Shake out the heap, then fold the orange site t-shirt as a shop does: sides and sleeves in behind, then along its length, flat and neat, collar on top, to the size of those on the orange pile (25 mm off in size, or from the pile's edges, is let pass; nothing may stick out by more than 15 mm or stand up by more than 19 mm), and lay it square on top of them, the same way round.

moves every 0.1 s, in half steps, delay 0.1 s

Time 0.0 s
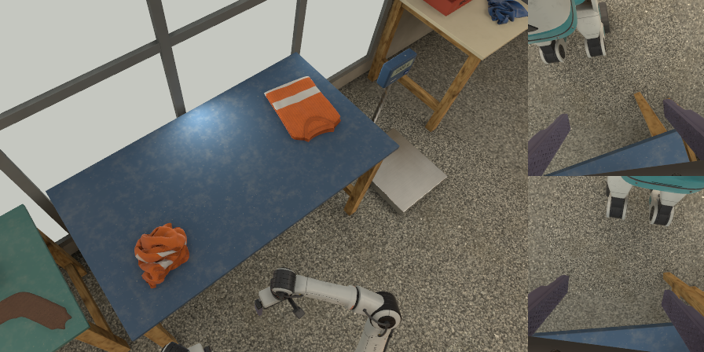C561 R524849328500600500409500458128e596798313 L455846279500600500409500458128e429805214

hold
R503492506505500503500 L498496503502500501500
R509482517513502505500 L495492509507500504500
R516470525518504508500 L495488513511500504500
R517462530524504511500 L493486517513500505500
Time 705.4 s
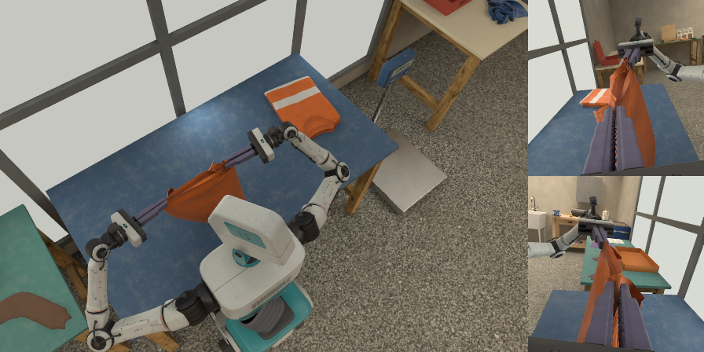C561 R474825447413517454453500588007e586864463 L425826410568516571572500431003e379865305

R486506517500502500500 L486506517
R486506517499504502500 L486506517503496499500
R485506519 L486508517
R485508519499502502500 L486508517501496498500
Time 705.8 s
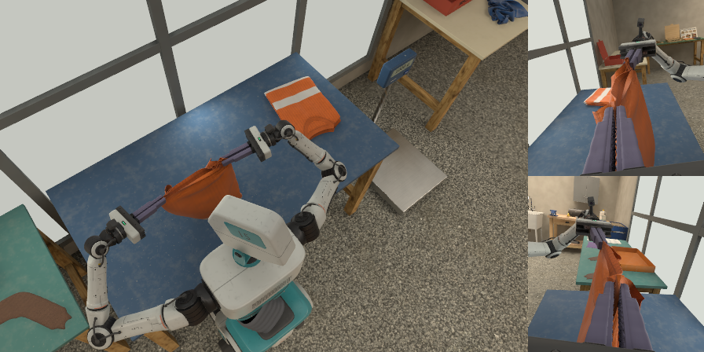C561 R471826451412516455455500589007e584865464 L422828414566515573574500433003e379866307

R485508519 L486508517501496498500
R487510520499504502500 L486508517500496500500
R485508519 L485510519500496500500
R485508519499504502500 L485510519501496498500
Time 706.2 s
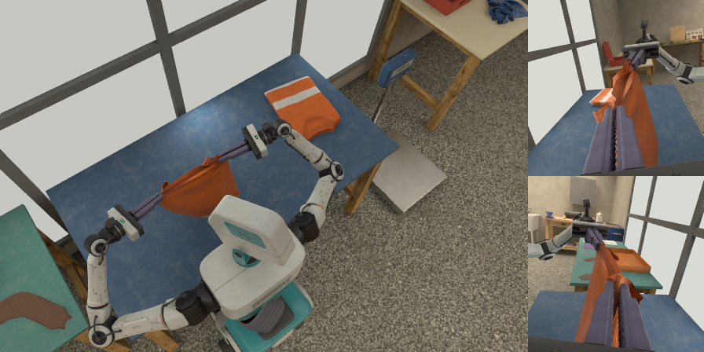C561 R468828456411514457456500590007e581867464 L419830418565515575576500435003e379867309

R484510521 L484510521503496499500
R484512521 L484510521503496499500
R484510521499504502500 L484512521501494498500
R484510521 L483512518
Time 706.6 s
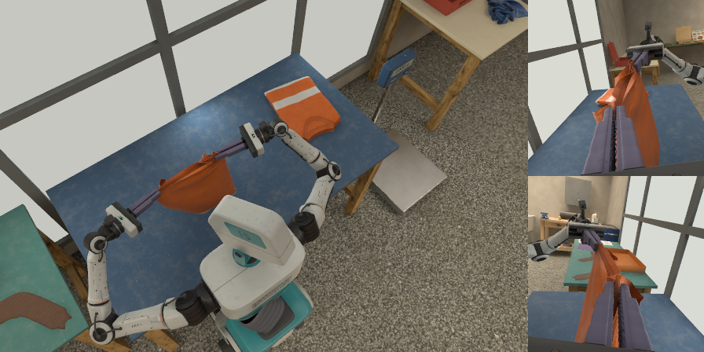C561 R464831460410513458458500591007e578869465 L416832423563513577578500437003e379869311

R484512521501504503500 L483512518502496501500
R483514522 L483514522502496501500
R483514522502502501500 L483514522502496501500
R483514522503502502500 L480514523
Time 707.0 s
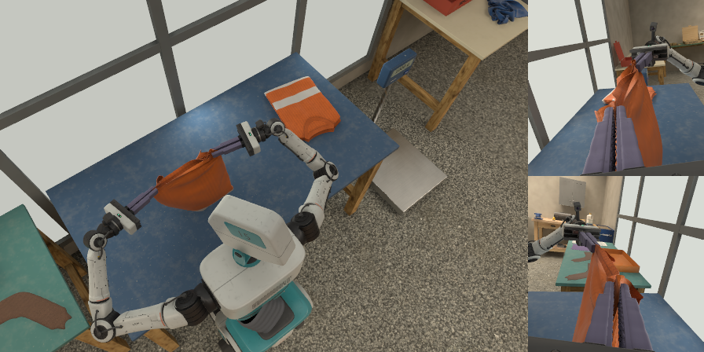C561 R460833465409512460460499592007e575870466 L412835427561512579579501439003e379871314

R482516524 L480516523502498501500
R479516525501504503500 L481516526503498502500
R479516525501504503500 L479518525503496502500
R481518526503502504500 L479518525
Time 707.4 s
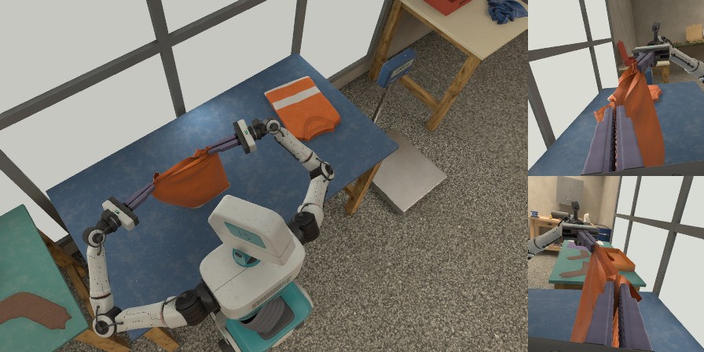C561 R456837470408511462462497592007e572873466 L408839433559511580580503440003e380873318

R482520524503502502500 L482518524502496501500
R483520522502504501500 L483518522503496502500
R485518519501504503500 L483520518
R486520517 L486522517502498501500
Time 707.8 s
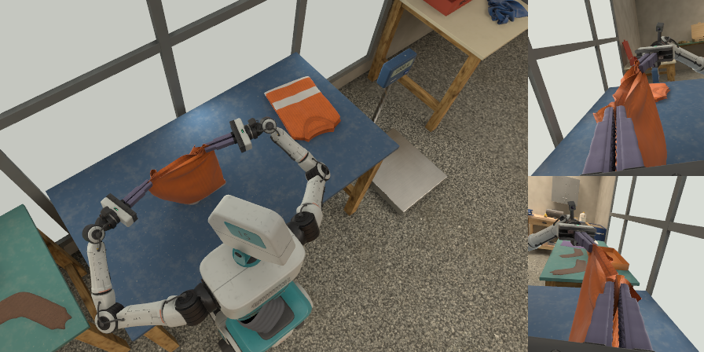C561 R452841475407510464463495593007e568875467 L404843438557510581581505442003e380876321

R489522515503502502500 L489522515503498502500
R492522509503502502500 L491522511503498502500
R497522505505502503500 L495522504503498504500
R499522502507500504500 L497522501504500505500
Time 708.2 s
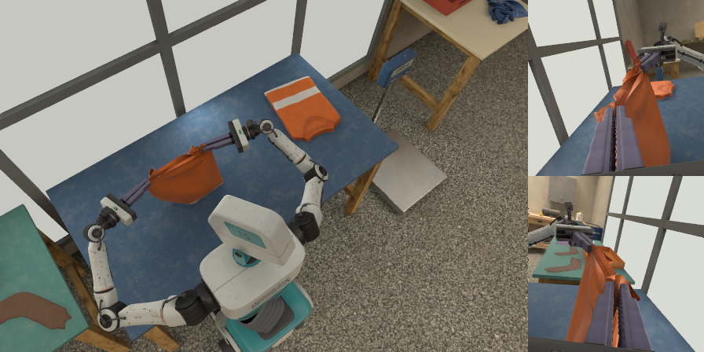C561 R450846478407509465464493593007e567877466 L401848441556509582582507443003e382878322

R502524497509498505500 L502522497507502508500
R506524494511496504500 L506524494508504511500
R508526491514494503500 L508526491507506513500
R509528489514494503500 L509528489507506513500
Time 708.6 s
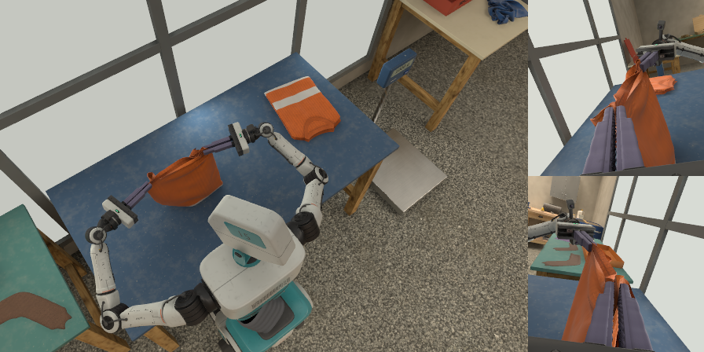C561 R450851477407509464463485592007e568881464 L402853440557509581580515442003e383881321

R511528485511494504500 L510528487508506511500
R513528485511494504500 L513528485508506511500
R514528483513494505500 L514528483507506513500
R514530483514494503500 L513530482505506512500
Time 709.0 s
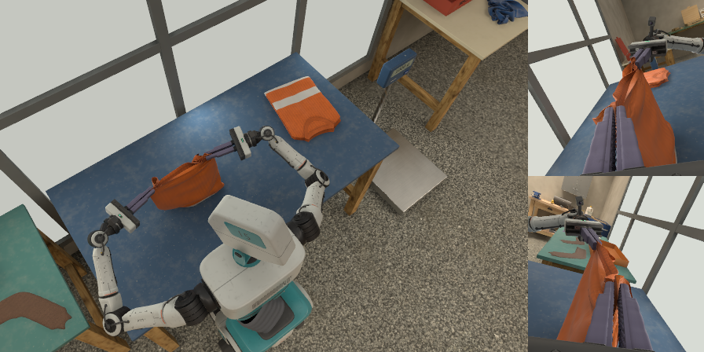C561 R453858474409510461460475588007e571884462 L404859437560510579576525440003e385885318

R515530481512494502500 L513530482506506510500
R515530481511496504500 L515530481508506511500
R515530481511496504500 L515528481508504511500
R516528479511494504500 L515528481508504511500
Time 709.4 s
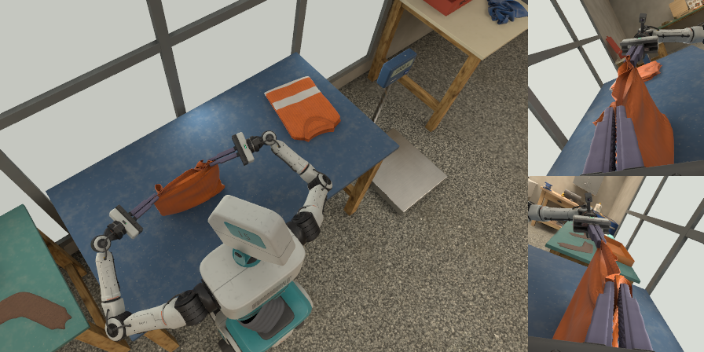C561 R456864470410511459458465584007e574887458 L407866433562511577571535438003e387888314

R516528479514492503500 L515528481507506513500
R515528481514492503500 L515528481507508513500
R515528481516492504500 L515528481507508516500
R516528479519492504500 L516528479509510517500
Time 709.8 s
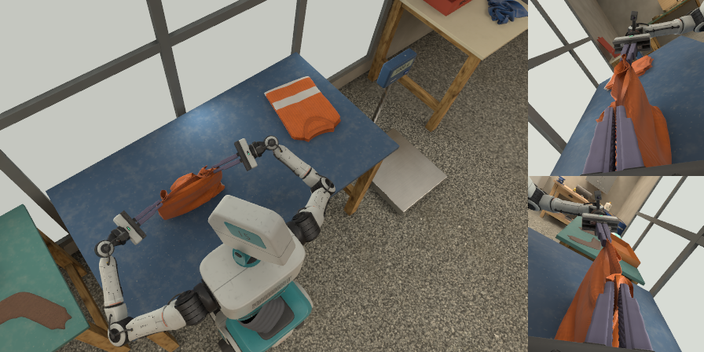C561 R459871466411513455455456577007e577889456 L411872428564513575564544437003e389890310

R516528479520490505500 L516528479509510517500
R518528480520490505500 L516526479508510518500
R519528479518490505500 L516526479508510518500
R518526476518490505500 L517526478509510517500
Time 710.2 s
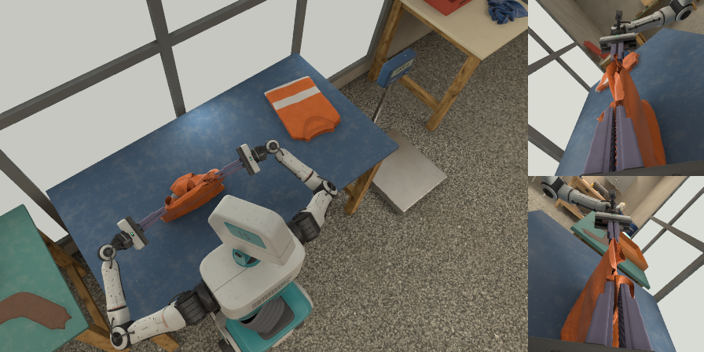C561 R463877461414517452451443566007e580891453 L414878424568517572553557437003e391891308

R518526476519490504500 L518528476507508516500
R519526479519492504500 L518526476507508516500
R519526479516492504500 L519524479507510516500
R518526476516490504500 L517524478507510516500
